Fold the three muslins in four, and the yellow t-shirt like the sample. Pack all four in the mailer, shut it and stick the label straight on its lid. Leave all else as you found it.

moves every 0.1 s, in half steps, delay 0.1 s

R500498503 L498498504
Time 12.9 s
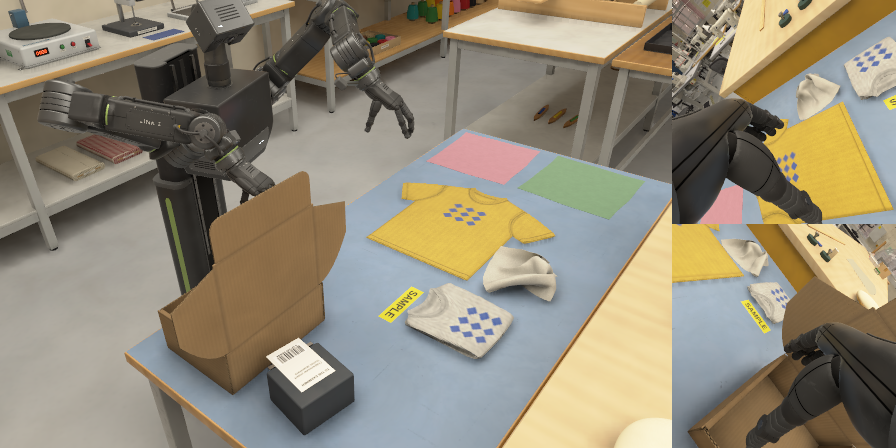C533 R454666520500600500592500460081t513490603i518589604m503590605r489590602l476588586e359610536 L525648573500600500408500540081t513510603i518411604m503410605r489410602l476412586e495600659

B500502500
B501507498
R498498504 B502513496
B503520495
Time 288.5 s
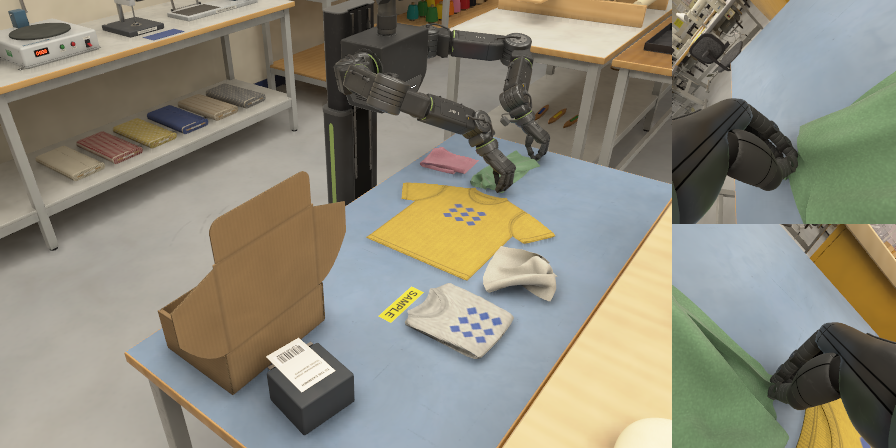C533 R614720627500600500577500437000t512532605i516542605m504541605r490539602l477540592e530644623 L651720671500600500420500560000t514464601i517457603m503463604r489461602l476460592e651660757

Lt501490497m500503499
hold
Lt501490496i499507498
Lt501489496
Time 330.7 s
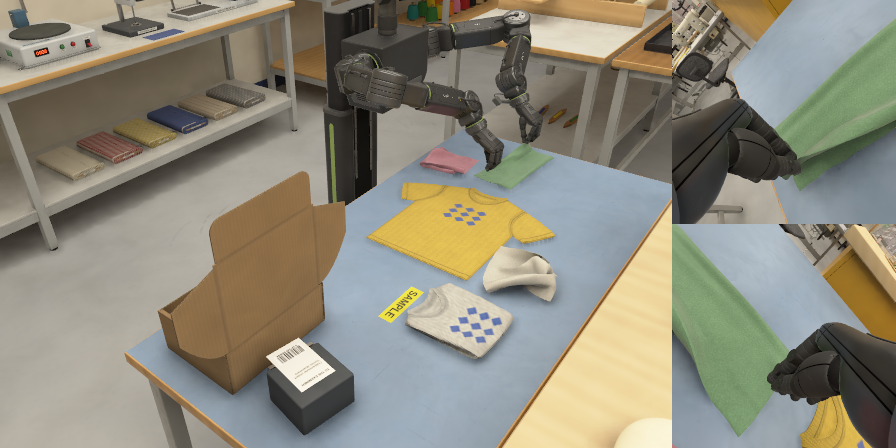C533 R609711645498600501582502443000t512540604i519543606m504540605r489542602l477543592e528640623 L648711685499600501431499572000t512468606i514457605m504458606r489462602l477460591e653644772

R509476492500500497500i500499500m499502501e501484504 L507474493
R507480493t500498500 L506480495
R506484495499500499500t500499500 L504486496499500499500
R503490497 L501490499
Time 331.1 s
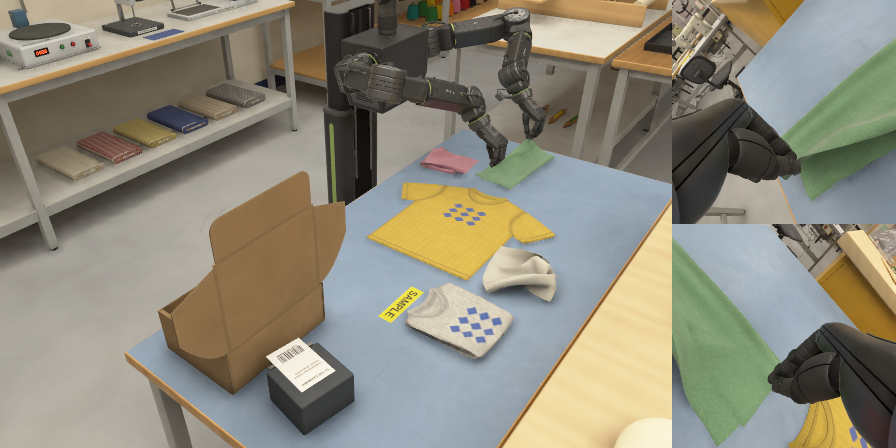C533 R611707643499600501582501443000t511539603i519543606m503540605r489542602l476543592e528637624 L649707684500600500431500572000t512468606i514457605m504458606r489462602l477460591e653642772

Rt500498500m499503501
hold
hold
Rt500500499i500499500
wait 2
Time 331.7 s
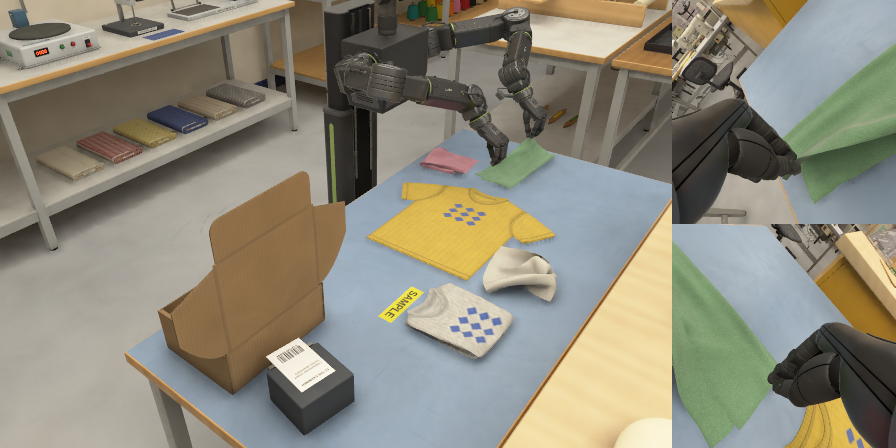C533 R612706643499600500582501443000t511539602i519542606m502541605r489542602l476543592e528636624 L650706683500600500431500572000t512468606i514457605m504458606r489462602l477460591e653642772

Rm500501501
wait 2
Ri501500500
Rm499501500
R497500503t500496500i501504501m499504501r500503500l500503501
R496502507500502500500t500485502i501513503m499513502r500511501l499510501
R494506511499504499500t500476502i501523502m499521502r500520501l500520500
R491508514499506499500t500478501i500521501m499519500r500518500
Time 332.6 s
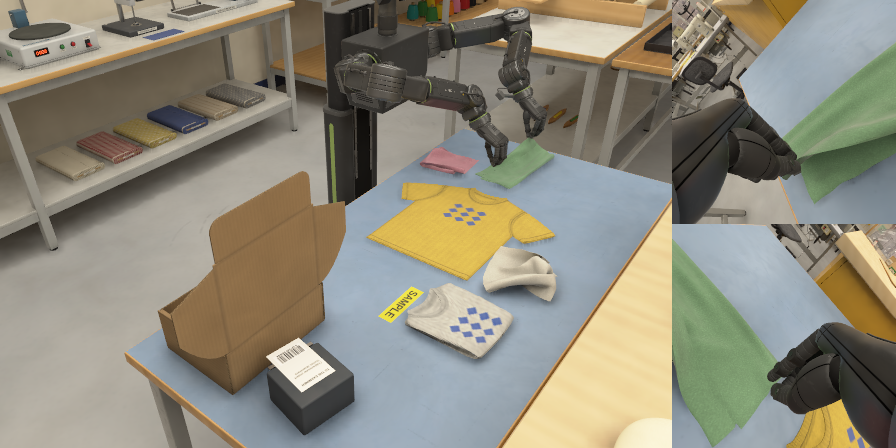C533 R611706643499600500581501442007t511530603i520549607m501550607r489549603l476550593e528636624 L650706683500600500431500572000t512468606i514457605m504458606r489462602l477460591e653642772

R488510517500508500500i499515499m501512499r501510499
R487512518500508500500t501495500i499509498r500505499l501506499
R488514519500508500500i499506498m502502499
R490518518500510500500i499501498
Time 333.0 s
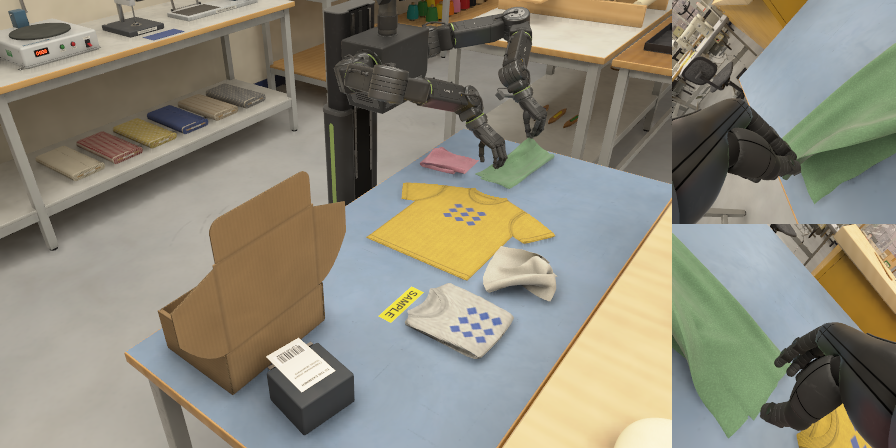C533 R610709646500600500579500438041t511512604i519566607m502565606r489564602l477565592e529637624 L650706683500600500431500572000t512468606i514457605m504458606r489462602l477460591e653642772

R490520515500510500500r500501500
R493522512500508500500i499498499
R493522510500506500500t501501500m501499499
R494524508500506500500i499499500m500499500
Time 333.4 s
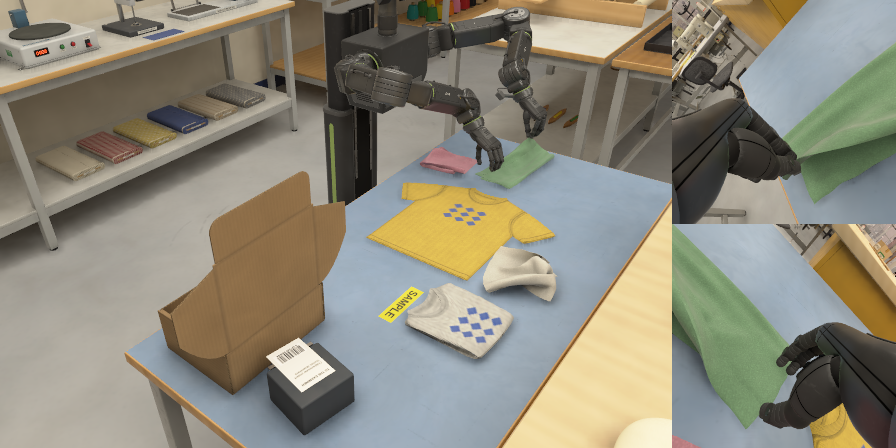C533 R608712648500600500575500434041t512512604i518566606m503566605r489565602l477567592e532639624 L650706683500600500431500572000t512468606i514457605m504458606r489462602l477460591e653642772

R494524508500506500500
R494522505
R496518504500504500500
R499514501
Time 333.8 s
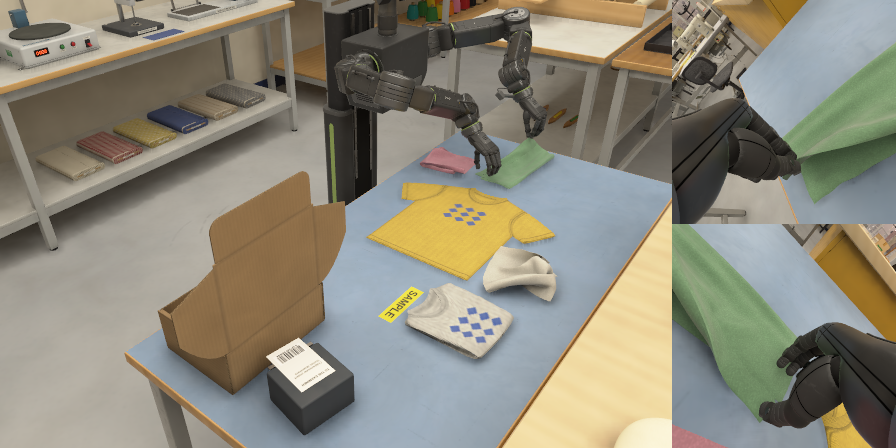C533 R607717650500600500573500432039t512513604i517565606m503565605r489565602l477567592e533642625 L650706683500600500431500572000t512468606i514457605m504458606r489462602l477460591e653642772

R499508501
hold
hold
hold
hold
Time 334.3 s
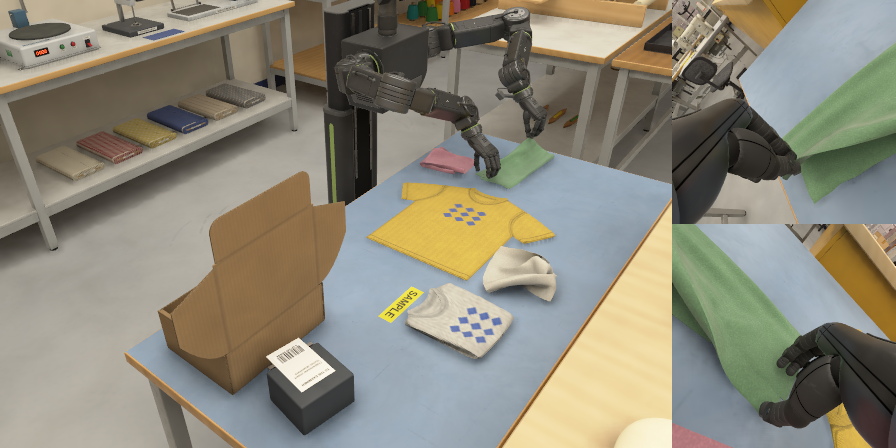C533 R607718650500600500572500431039t512513604i517565606m503565605r489565602l477567592e534644625 L650706683500600500431500572000t512468606i514457605m504458606r489462602l477460591e653642772

R499500501
R499504501
R499506501
R499508501
R500508500
R500508500
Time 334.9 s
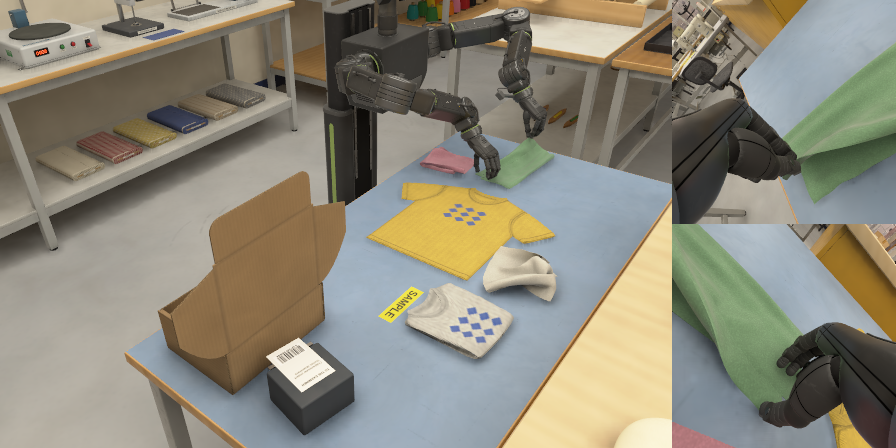C533 R607719650500600500572500431039t512513604i517565606m503565605r489565602l477567592e534644625 L650706683500600500431500572000t512468606i514457605m504458606r489462602l477460591e653642772

R499508501
Rm501501500 L500500500
hold
hold
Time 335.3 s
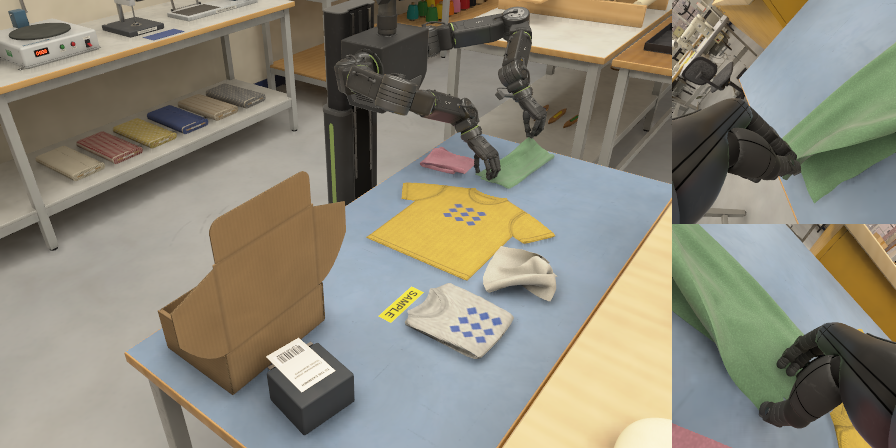C533 R608720650501600499572499431039t512513604i517564605m503564605r489565602l477567592e535645625 L650706684500600500431500572000t512468606i514457605m504458606r489462602l477460591e653642772

hold
Ri501501500m500502501
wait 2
Rt500501501i501500500m500500501r500499500l500498500
R499506501t500505500i500495500m500496500r500495500l500494500
R497506500500500500500
R499506499t500505500i500495500m500495500r500495500l500495500
Rt500505500i500495500m500496500r500495500l500495500
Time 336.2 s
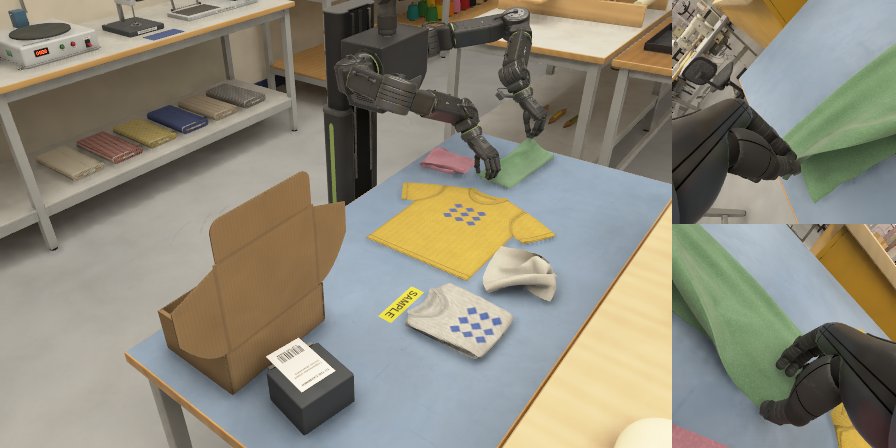C533 R608720650501600499572499431034t512515604i518562605m504562605r489561602l477562592e535645625 L650706683500600500431500572000t512468606i514457605m504458606r489462602l477460591e653642772

R499504499i500495500m500496500r500495500l500495500
R500506497t500505500i500495500m500496500r500494500l500495500
Rt500506500i500495500m500496501r500494500l500495500
R500506500i500495500m500496501r500494500l500495500
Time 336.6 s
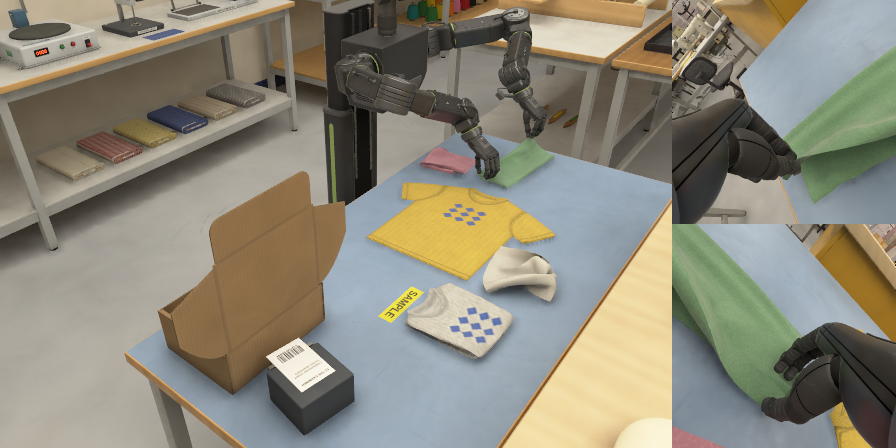C533 R608720649501600499572499431026t512518605i518557605m504557605r489555602l477556592e534645625 L650706683500600500431500572000t512468606i514457605m504458606r489462602l477460591e653642772

R500506500t501506500i500495500m500495500r500494500l500495500
Rt501506500i500494500m500495500r500494500l500495500
Rt501507500i500494500m500495500r500494500l500495500
Rt500507500i500494500m500495500r500494500l500495500
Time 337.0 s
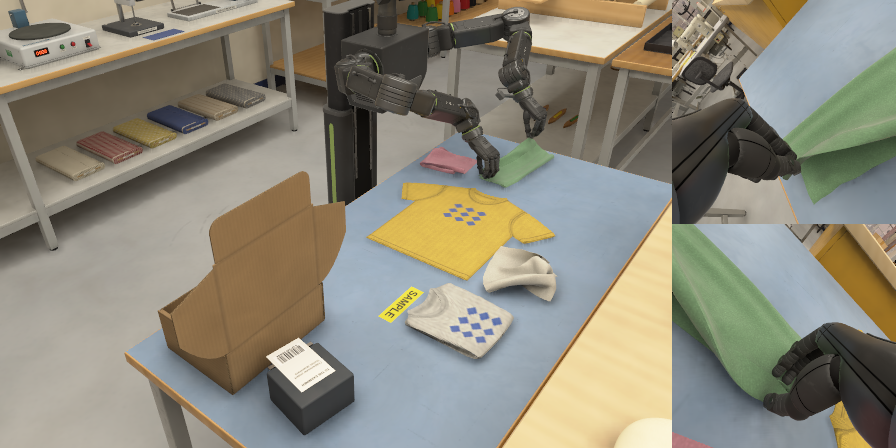C533 R608720649501600499572499431016t512523605i518551606m504551605r489548603l476550592e535645625 L650706683500600500431500572000t512468606i514457605m504458606r489462602l477460591e653642772

Rt500507500i500493500m500495500r500494500l500495500
R496506501t500508499i500493499m500495500r500494499l501495500
R496506501t501508499i500492498m500495500l501495500
Rt501504499i500493498m500495500
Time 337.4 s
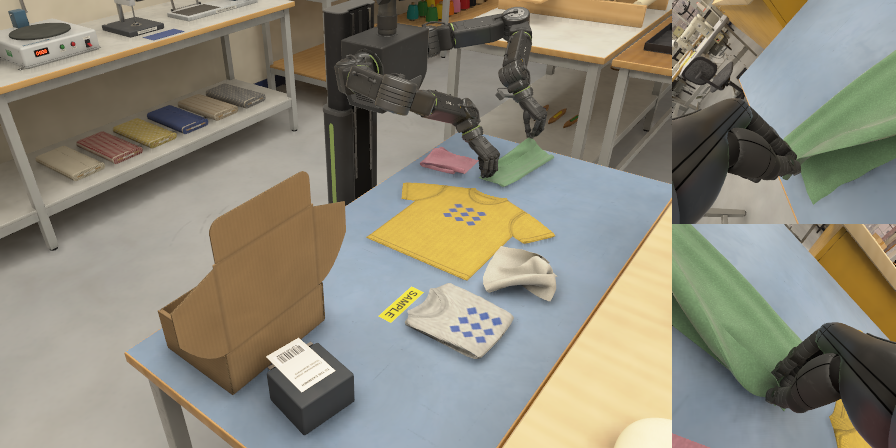C533 R608720649501600499572499431004t512528605i518545606m504545605r489540602l476543592e535645625 L650706683500600500431500572000t512468606i514457605m504458606r489462602l477460591e653642772

Rm500495500
Rt501507498i499497499m500499499
Rt501515496i498494498m500498498
Rt502522492i498491496m500496497
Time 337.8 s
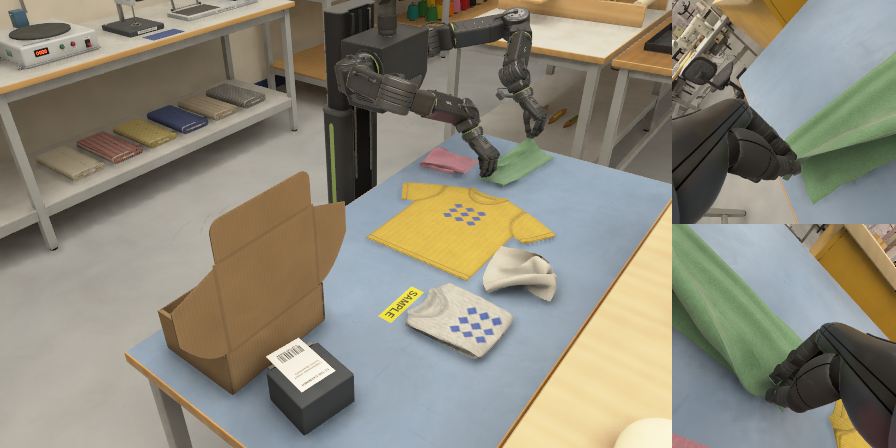C533 R608720649501600499572499431001t512528605i518541605m504541606r489538602l477540592e535645625 L650706683500600500431500572000t512468606i514457605m504458606r489462602l477460591e653642772

Rt503524491i499489495
hold
hold
Ri495491496m501494497
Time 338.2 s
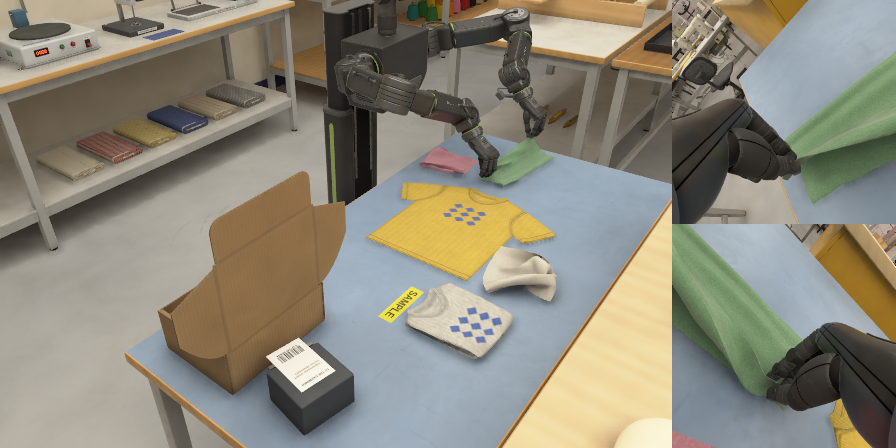C533 R608720649501600499572499431000t512530605i522540605m503543605r489538602l477540592e535645625 L650706683500600500431500572000t512468606i514457605m504458606r489462602l477460591e653642772

hold
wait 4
R499496499
R500494497
R502486496
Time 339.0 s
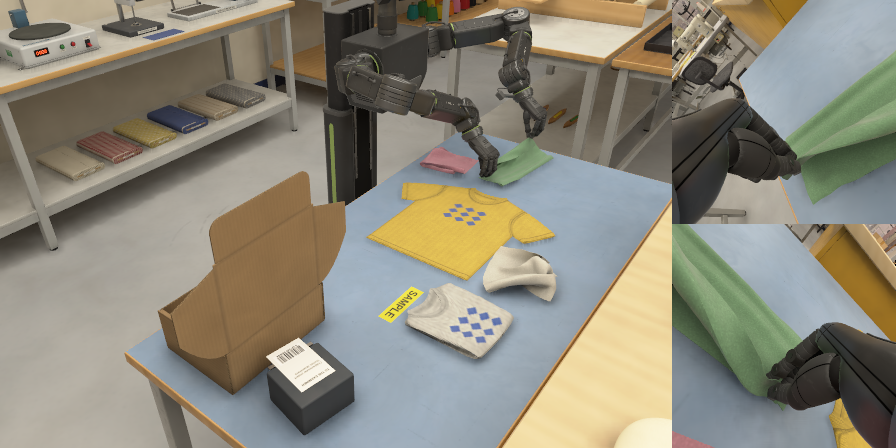C533 R608719649500600500572499431000t512531605i522540605m504543606r489538602l477540592e534645625 L650706683500600500431500572000t512468606i514457605m504458606r489462602l477460591e653642772

R503478494500498500500
R506470492500496500500m500493497
R509468489501494499500
R510466488500492500500t503516493
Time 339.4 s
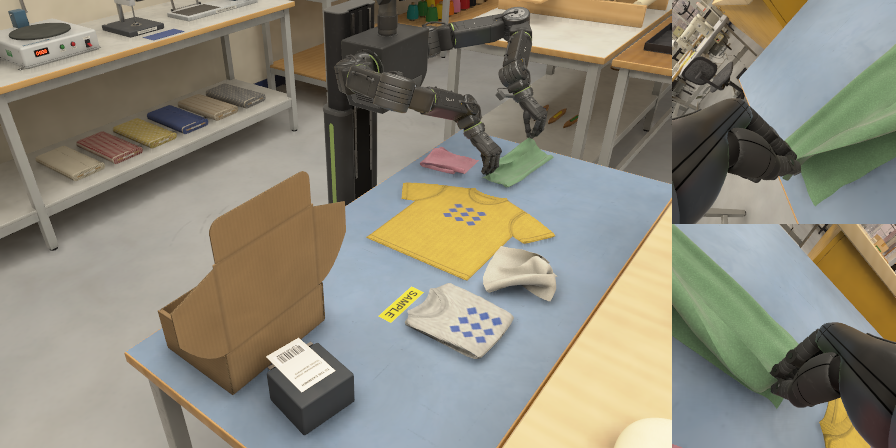C533 R609716648500600500573500432000t512537604i521539605m503543605r489538602l477540592e533643624 L650706683500600500431500572000t512468606i514457605m504458606r489462602l477460591e653642772

R509466486500492500500
R509468486500494500500
R509472489500494500500
R507476490
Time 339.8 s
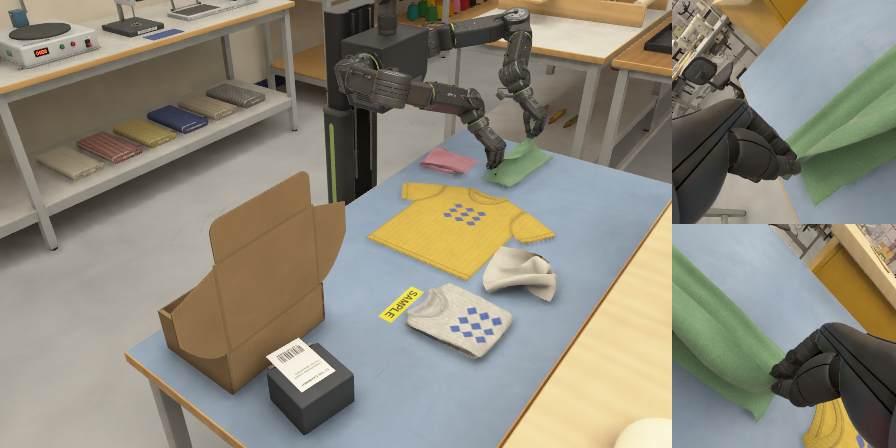C533 R611710645500600500576500435000t511537603i521539604m503542606r489538602l477540592e531640624 L650706683500600500431500572000t512468606i514457605m504458606r489462602l477460591e653642772

R504482493e500488503
R502488496500498500500
hold
R500498500
